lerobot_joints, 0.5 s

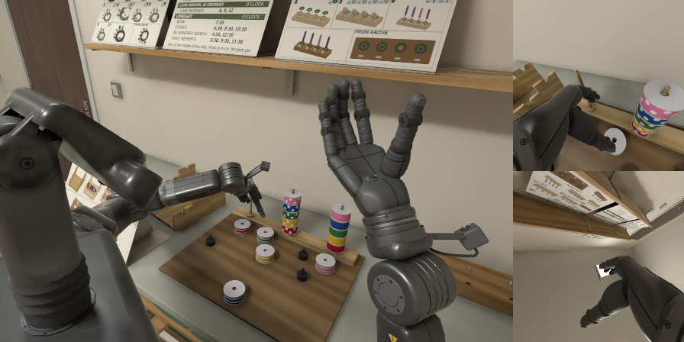R joints 53 14 -12 125 -95 21 -14, 368 -96 620, -7 7 99, 33 94 -5, 96, tips 15 -12 123, 21 106 124, 4 106 125, -13 107 122, -28 104 102. L joints 52 58 -41 100 32 -83 100, 572 410 131, 41 -20 -89, -45 -89 0, 93, tips 15 7 124, 24 -100 125, 7 -101 125, -10 -40 65, -21 -39 57. Torso joints 302. Base. Camera 39 -307 692, 53 73 -43, 82 -58 2
{"right_j1.pos": 52.8, "right_j2.pos": 13.6, "right_j3.pos": -12.4, "right_j4.pos": 125.0, "right_j5.pos": -94.5, "right_j6.pos": 21.2, "right_j7.pos": -13.8, "right_grip.pos": 100, "right_thumb_x.pos": 15.0, "right_thumb_y.pos": -12.1, "right_thumb_z.pos": 123.1, "right_index_x.pos": 21.1, "right_index_y.pos": 105.7, "right_index_z.pos": 124.2, "right_middle_x.pos": 4.0, "right_middle_y.pos": 106.4, "right_middle_z.pos": 125.3, "right_ring_x.pos": -12.5, "right_ring_y.pos": 106.7, "right_ring_z.pos": 121.6, "right_little_x.pos": -28.2, "right_little_y.pos": 104.4, "right_little_z.pos": 102.2, "left_j1.pos": 51.6, "left_j2.pos": 58.0, "left_j3.pos": -41.4, "left_j4.pos": 100.0, "left_j5.pos": 32.3, "left_j6.pos": -82.9, "left_j7.pos": 100.3, "left_grip.pos": 96, "left_thumb_x.pos": 14.9, "left_thumb_y.pos": 7.3, "left_thumb_z.pos": 124.5, "left_index_x.pos": 23.7, "left_index_y.pos": -100.0, "left_index_z.pos": 125.3, "left_middle_x.pos": 6.7, "left_middle_y.pos": -100.5, "left_middle_z.pos": 125.2, "left_ring_x.pos": -9.6, "left_ring_y.pos": -40.5, "left_ring_z.pos": 65.0, "left_little_x.pos": -21.1, "left_little_y.pos": -39.1, "left_little_z.pos": 57.1, "t1.pos": 302.5, "forward.pos": 0.0, "left.pos": 0.0, "turn_left.pos": 0.0}

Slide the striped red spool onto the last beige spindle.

{"right_j1.pos": 52.7, "right_j2.pos": 13.6, "right_j3.pos": -12.4, "right_j4.pos": 125.0, "right_j5.pos": -94.3, "right_j6.pos": 21.2, "right_j7.pos": -14.0, "right_grip.pos": 100, "right_thumb_x.pos": 14.9, "right_thumb_y.pos": -12.0, "right_thumb_z.pos": 123.1, "right_index_x.pos": 21.1, "right_index_y.pos": 105.6, "right_index_z.pos": 124.2, "right_middle_x.pos": 3.9, "right_middle_y.pos": 106.3, "right_middle_z.pos": 125.3, "right_ring_x.pos": -12.6, "right_ring_y.pos": 106.7, "right_ring_z.pos": 121.6, "right_little_x.pos": -28.2, "right_little_y.pos": 104.3, "right_little_z.pos": 102.2, "left_j1.pos": 43.5, "left_j2.pos": 61.0, "left_j3.pos": -42.2, "left_j4.pos": 102.0, "left_j5.pos": 25.7, "left_j6.pos": -87.6, "left_j7.pos": 118.5, "left_grip.pos": 96, "left_thumb_x.pos": 14.9, "left_thumb_y.pos": 6.8, "left_thumb_z.pos": 124.4, "left_index_x.pos": 23.9, "left_index_y.pos": -99.5, "left_index_z.pos": 125.3, "left_middle_x.pos": 6.7, "left_middle_y.pos": -100.7, "left_middle_z.pos": 125.1, "left_ring_x.pos": -9.7, "left_ring_y.pos": -40.5, "left_ring_z.pos": 65.8, "left_little_x.pos": -21.4, "left_little_y.pos": -39.1, "left_little_z.pos": 59.5, "t1.pos": 303.0, "forward.pos": 0.0, "left.pos": 0.0, "turn_left.pos": 0.0}
